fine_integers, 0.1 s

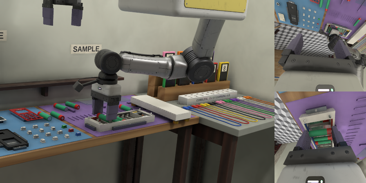R 325 -63 46, 0 0 -100, 100 -8 0, 64. L 420 51 333, 0 0 -100, 0 -100 0, 94. Base. Camera -563 778 405, 65 -73 -22, -73 -68 9
32530,-6323,4569,23090,21277,-16,6377,42020,5139,33278,-31415,-8,2,9400,0,0,0

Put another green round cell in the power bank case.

32523,-6324,3950,23019,21352,-26,5402,42021,5134,33280,-31416,-9,3,9400,1,5,1
